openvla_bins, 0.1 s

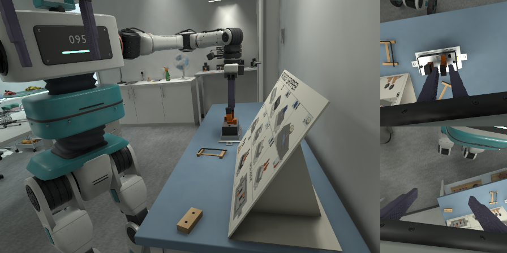R -260 -143 470, 10 94 32, 62 -31 72, 128. L 166 -84 917, 5 94 33, 24 -33 91, 25. Base. Camera 351, -10 -94 -32

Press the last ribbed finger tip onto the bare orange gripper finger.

128 128 128 128 128 128 255 127 123 126 128 128 128 50 128 128 128
